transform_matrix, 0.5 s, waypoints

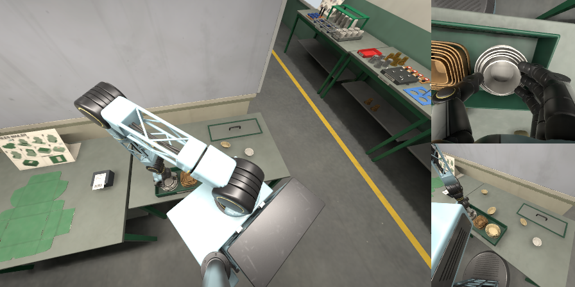R 513 168 81, 1 1 -100, 47 88 2, 77, tips 0 -53 176, 30 38 178, 0 47 178, -30 37 178. Base. Camera -8 158 1184, 40 -35 -85, -66 -75 0
matrix: -0.884 0.467 0.009 0.513 0.467 0.884 0.015 0.168 -0.001 0.017 -1.000 0.081; gripper: 0.077; thumb: 0.000 -0.053 0.176; index: 0.030 0.038 0.178; middle: 0.000 0.047 0.178; ring: -0.030 0.037 0.178
base: 0.000 0.000 0.000

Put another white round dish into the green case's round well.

matrix: -0.884 0.467 0.010 0.513 0.467 0.884 0.015 0.168 -0.002 0.017 -1.000 0.081; gripper: 0.092; thumb: 0.000 -0.062 0.175; index: 0.030 0.046 0.179; middle: 0.000 0.055 0.179; ring: -0.030 0.045 0.179
